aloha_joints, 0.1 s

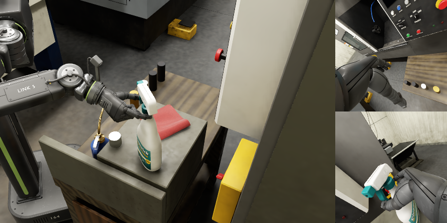R joints 82 118 -79 129 35 -49 150, 417 -551 1179, 92 9 -37, 6 -99 -11, 36, tips 10 9 105, 12 77 105, 5 37 53, -8 34 47, -18 35 43. L joints 154 9 -118 90 119 -70 69, 467 -30 1312, 0 0 -100, -100 0 0, 81, tips 13 10 103, 18 -89 104, 3 -90 105, -11 -90 102, -24 -88 86. Torso joints 755. Camera 276 -1167 1769, 23 68 -69, 95 -30 3
[2.692, 0.162, -2.055, 1.570, 2.075, -1.216, 1.198, 1.00, 0.013, 0.010, 0.103, 0.018, -0.089, 0.104, 0.003, -0.090, 0.105, -0.011, -0.090, 0.102, -0.024, -0.088, 0.086, 1.439, 2.067, -1.375, 2.248, 0.616, -0.859, 2.626, 0.45, 0.010, 0.009, 0.105, 0.012, 0.077, 0.105, 0.005, 0.037, 0.053, -0.008, 0.034, 0.047, -0.018, 0.035, 0.043, 0.755]

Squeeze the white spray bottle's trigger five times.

[2.692, 0.163, -2.055, 1.571, 2.075, -1.216, 1.198, 1.00, 0.013, 0.010, 0.103, 0.018, -0.089, 0.104, 0.003, -0.090, 0.105, -0.011, -0.090, 0.102, -0.024, -0.088, 0.086, 1.439, 2.073, -1.410, 2.255, 0.551, -0.832, 2.635, 0.66, 0.013, -0.007, 0.103, 0.013, 0.088, 0.104, 0.005, 0.037, 0.058, -0.008, 0.033, 0.052, -0.018, 0.033, 0.047, 0.755]
